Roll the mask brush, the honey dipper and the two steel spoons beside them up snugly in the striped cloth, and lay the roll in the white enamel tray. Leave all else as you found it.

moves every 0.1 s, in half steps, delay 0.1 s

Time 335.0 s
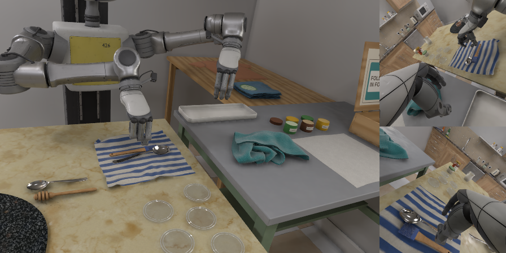C526 R477606431500600500547500412012t516530622i518571624m507546580r489543571e378572451 L538577482501600508510492599048t513481634i525418635m507417635r489417632e545541589

R415498431500498500500
R415498431
R416500429
R418498430
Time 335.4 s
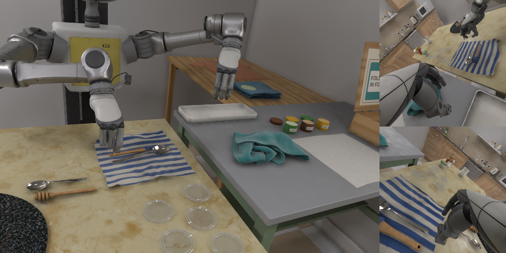C526 R461606417500600500548500412012t516530622i518571624m507546580r489543571e362572448 L537577482501600508510492599048t513481634i525418635m507417635r489417632e544541589

R416500429e434498498
R417500432e438492500
R419500434
R426504438
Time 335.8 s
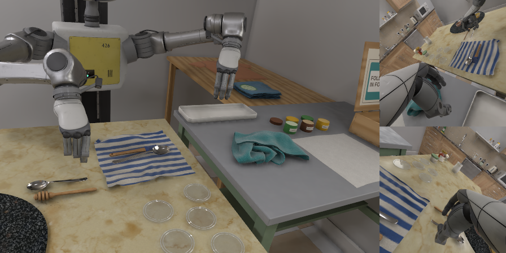C526 R444606402500600500548500412012t516530622i518571624m507546580r489543571e347571447 L537577482501600508510492599048t513481634i525418635m507417635r489417632e545541589

R441510451
R456516465
R478512483
hold
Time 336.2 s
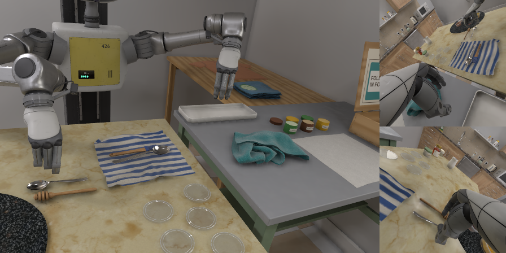C526 R433609392500600500548500412012t516530622i518571624m507547580r489543571e338572448 L537577482501600508510491599048t513481634i525418635m507417635r489417632e544541589

hold
R499498502
R498502501t500502500i500498500 Le502494494
R498524499t501505500i500495500
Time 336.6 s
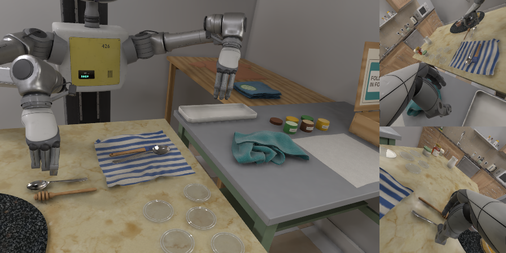C526 R432609392500600500548500412012t516530622i518571624m507546580r489543571e338573448 L537577482501600508510491599048t513481634i525418635m507417635r489417632e544541589

R496546499500498500500t501505500i500495500
R496552499t501505500i501494500
R498532499t501505500i501494500
R499516502t501505500i501494500
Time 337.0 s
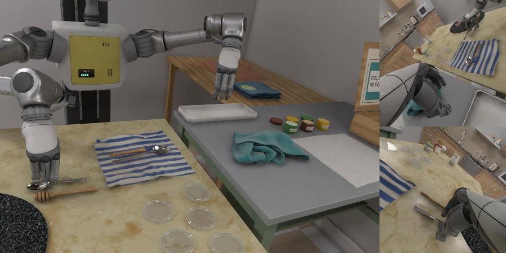C526 R432616391500600500548500412005t517535622i518566624m507546580r489543571e337576449 L537577482501600509510491599048t513481634i525418635m507417635r489417632e545540589

R499508502t501505500i501494500
Rt501505500i501494500
Rt501505500i500495499
Rt500501500i500498499
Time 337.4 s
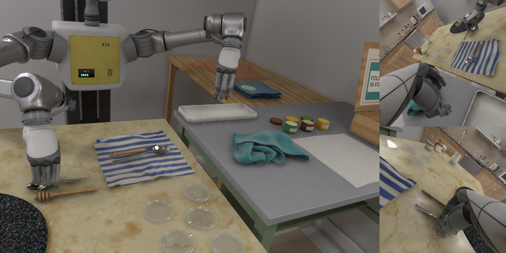C526 R432619391500600500548500412000t518541623i520558625m507547580r489543571e337577449 L537577482501600508510491599048t513481634i525418635m507417635r489417632e545540589

Rt500504498i500496497m500500498r500500498
Rt500504498i501495497m500500497r500500497
Rt500506498i501494498m500500496r500500497
Rt500505498i501495498m500500496r500500497
Rt500505498r500500497
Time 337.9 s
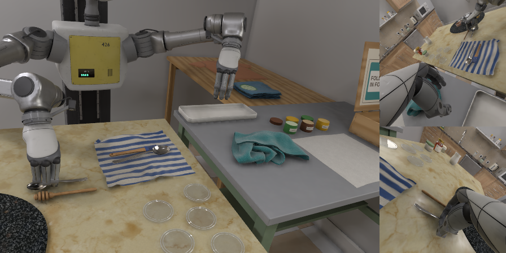C526 R432619391500600500548500412000t518542622i520557623m507547578r489543569e337577449 L537577482501600508510491599048t513481634i525418635m507417635r489417632e545540589

R498498501t500505498m500500497
R498486501t500504499m500501498r500501498
R499466502
R503434505
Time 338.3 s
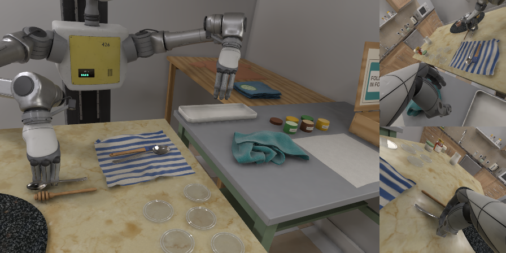C526 R432618391500600500548500412000t518543622i520556623m507547574r489544566e337577449 L537577482501600509510491599048t513481634i525418635m507417635r489417632e545540589

R508416510m500500499
R523426529500502500500
R543454549e535476495
R562478567500502500500t500504498e547488494
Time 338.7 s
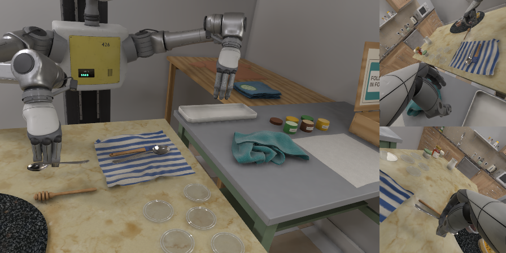C526 R434604394500600500548500412000t518543622i520556623m507548573r489544565e339570448 L537577482501600508510491599048t513481634i525418635m507417635r489417632e545540589

R572492576500504500500e559500496
R575498581500504500500e565504497
R575498583500504500500e569502498
R575498583e572502501
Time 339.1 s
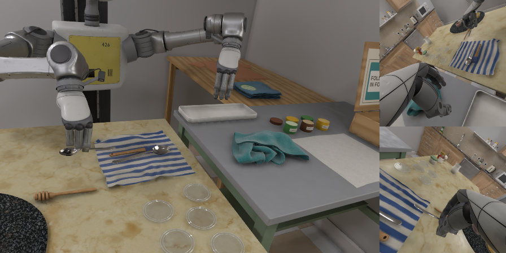C526 R449602409500600500546500411000t518543622i520556623m507548572r489544565e350569447 L537577482501600509510491599048t513481634i525418635m507417635r489417632e545540589

R575500583500502500500e576500504
R573500580500504500500
R569504573
R553524556502502501500
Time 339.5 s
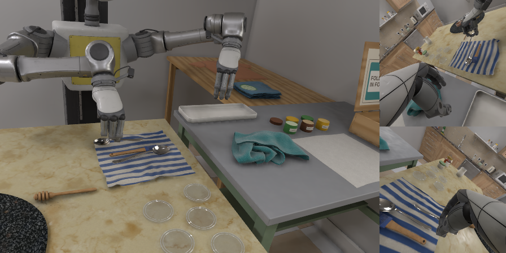C526 R462602423500600500544500410000t518543622i520556623m507548572r489544565e364569448 L537577482501600508510491599048t513481634i525418635m507417635r489417632e545540589

R532546536
R512558518
R500556506501500498500
R498542501
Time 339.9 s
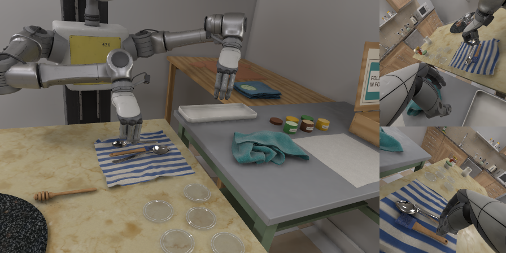C526 R473610434499600500542501409000t518543622i520556623m507548572r489544565e373574450 L538577482501600508510491599048t513481634i525418635m507417635r489417632e545540589

R498526501
R498510501
hold
hold
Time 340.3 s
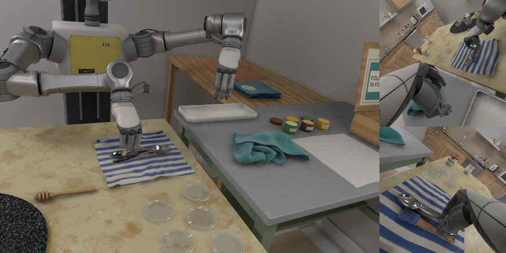C526 R473616434500600500542500409000t518543622i520556623m507548572r489544565e372578450 L537577482501600508510492599048t513481634i525418635m507417635r489417632e545540589

R498500499
hold
Rt500504499i500497499
R498500501t500501500i500499500
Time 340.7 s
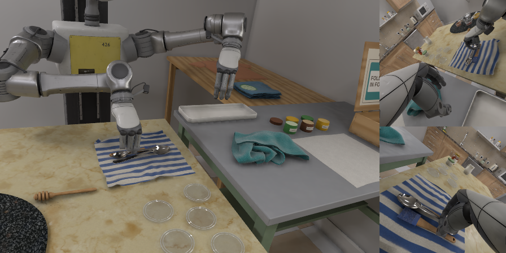C526 R473617434500600501542500409000t518543622i520556623m507548572r489544565e372578450 L538577482501600508510492599048t513481634i525418635m507417635r489417632e545540589

Rt500499500i500501500
hold
Rt500499500i500501500
R498496499t500499500i500502500
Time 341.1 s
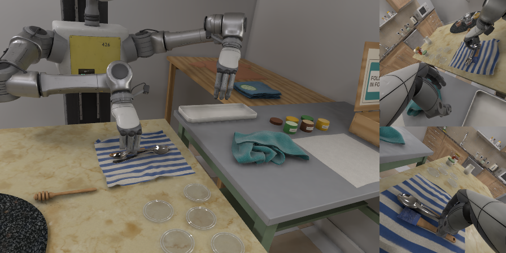C526 R473617434500600500542500409000t518542622i520557623m507547572r489544565e372578450 L538577482501600508510492599048t513481634i525418635m507417635r489417632e545540589

R498488499t500497500i500504500
R495460496t499493500i499508500m500500502r500500502e501474498
R489434489t498490500i498511500m500500505r500499504e495460496
R473440463t498489500i498512500m499500506r500499505e483464493
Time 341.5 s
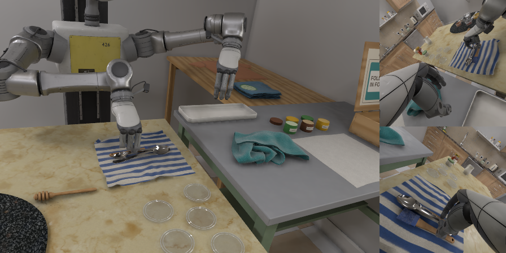C526 R473616434500600501542500409000t518540622i520560623m507547572r489544565e372576450 L538577482501600508510491599048t513481634i525418635m507417635r489417632e545540589

R457466438500498500500t499493500m499500505
R444486416500496500500r500500502
R439496406r500500501
R435500403498496499500m500500501
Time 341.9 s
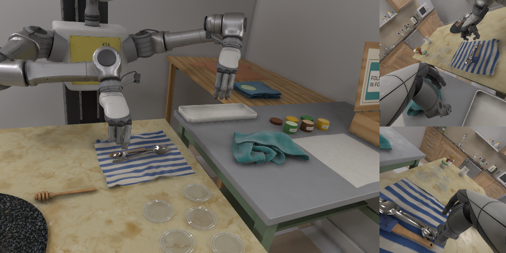C526 R467606425500600500543500410015t516529622i518572623m507547579r490543570e365571448 L538577482501600508510492599048t513481634i525418635m507417635r489417632e545540589

R435500405r500500501e452496495
R435498405500496500500
R437498404
R439500406498498499500
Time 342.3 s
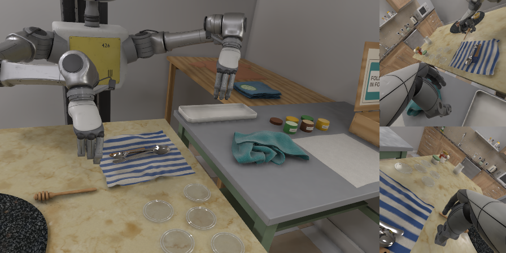C526 R452606402500600501546501411016t516528622i518573623m507547580r489543571e354570447 L537577482501600508510491599048t513481634i525418635m507417635r489417632e545541589

R443504414498498499500
R453512431
R465518453
R482514476
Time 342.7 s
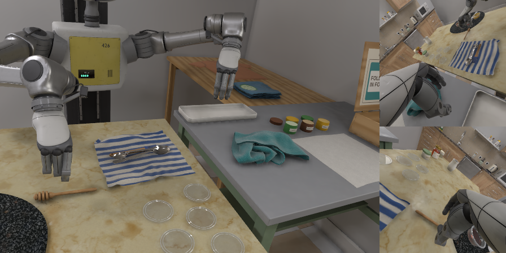C526 R441607384500600501548501412016t516528622i518573623m507547580r489543571e350571447 L537577482501600508510492599048t513481634i525418635m507417635r489417632e545541589

hold
hold
hold
R499524504t500502500i500499500
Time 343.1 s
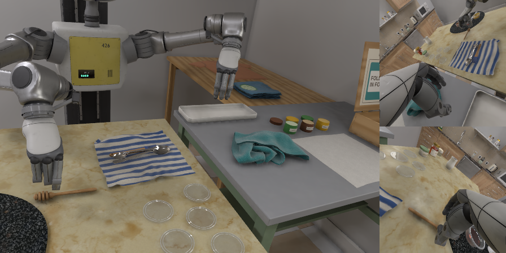C526 R439609381500600500548500412016t516528622i518573623m507547580r489543571e349572447 L537577482501600508510491599048t513481634i525418635m507417635r489417632e545541589

R501550504t501505500i501495500e501526502
R501552504e504524501
R501532502t501505500i500495500e506518502
R499518504t501505500i500495500e504510501
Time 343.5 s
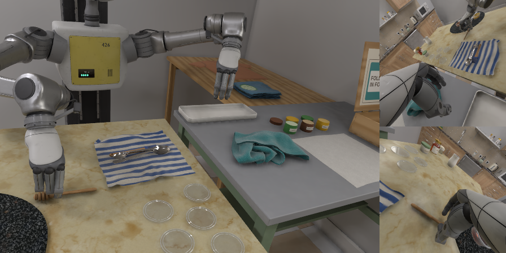C526 R439617381500600500547500412010t517532622i518570623m507547580r489543571e349575447 L537577482501600508510491599048t513481634i525418635m507417635r489417632e545540589

R499508502501502498500t501505500i500495500e504504501
Rt501505500i501495500e506504500
Rt501505500i501495500
Rt501505500i501495500
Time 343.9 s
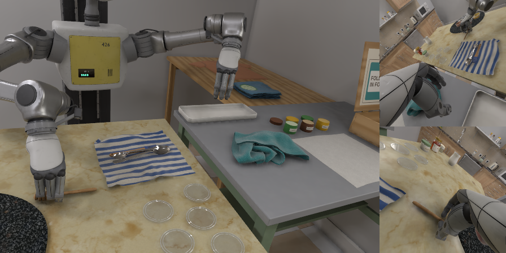C526 R439620381500600500547500412002t518538622i519564624m507547580r489543571e349576447 L537577482501600508510491599048t513481634i525418635m507417635r489417632e545540589

Rt501505500i500495500
Rt500502500i500497500
Rt500502499i500497498r500500499
Rt500506497i501494496m500500497r500500497
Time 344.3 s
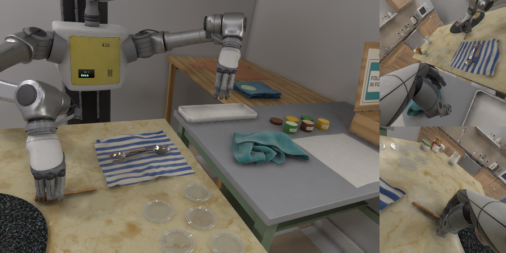C526 R439619381500600500547500412000t518542623i519561625m507547580r489543571e349576447 L537577482501600508510491599048t513481634i525418635m507417635r489417632e545540589

Rt501508496i502491495
R499496502t500508497i501492496m500500496r500500497
R501484504t500506498i501494498m500500497r500500497
R502466507t500506498i500496498m500500497r500500497
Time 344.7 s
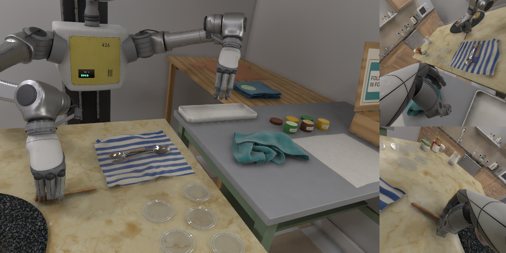C526 R439619381500600500547500412000t518543622i520559623m507547577r489543569e349576447 L537577482501600508510491599048t513481634i525418635m507417635r489417632e545540589

R507438512t500507498i501495498m500500497r500500497
R513418522t500508497i501494497m500500497r500500497
R524426540t500509497i501493497m500500497r500501497
R535452560500502500500t500509496m500500497
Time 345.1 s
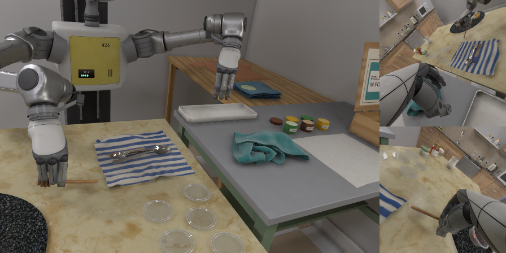C526 R441608384501600500547500412000t518543622i519559623m507547573r490544564e350571447 L537577482501600509510491599048t513481634i525418635m507417635r489417632e545540589

R550474576
R555490586500502500500t500509496m500501497r500501498e531492500
R558496591499504502500t500509496e540496499
R559498595t500509496e549502503
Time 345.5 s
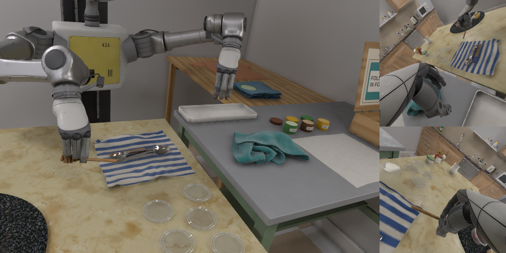C526 R450602398501600500545500411000t518543622i519559623m507548570r489545562e354568447 L537577482501600509510491599048t513481634i525418635m507417635r489417632e545540589

R557500593502502501500t500509496r499501499e551506504
R557498593502502499500t500509496e553504504
R557496593500504500500t500509496e561500506
R557498593500504500500t500509496e564500507
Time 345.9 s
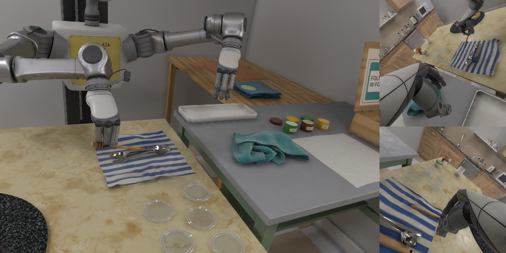C526 R463602417500600500543500410000t518543622i519559623m507548568r489546560e363568448 L537577482501600509510491599048t513481634i525418635m507417635r489417632e545540589

R556502590t500509496
R551508580502502501500t500509496
R536530558t500509496
R520550534t500509496
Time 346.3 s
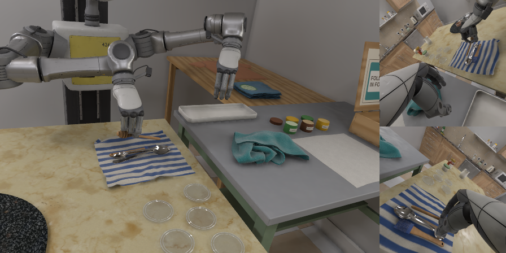C526 R473602433500600500542500409000t518543622i519559623m507548568r488546560e376569450 L538577482501600508510491599048t513481634i525418635m507417635r489417632e545540589

R505556514t500509496
R499546504t500509496
R498534501t500509496
R498522499t500509496
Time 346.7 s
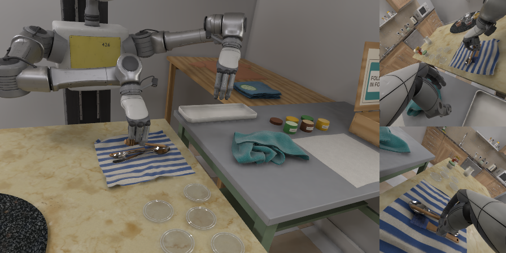C526 R478613440500600500541500409000t518543622i519559623m507548568r488546560e379575451 L537577482501600509510491599048t513481634i525418635m507417635r489417632e545540589

Rt500509496
Rt500509496
R496500501t500509496
Rt500509496
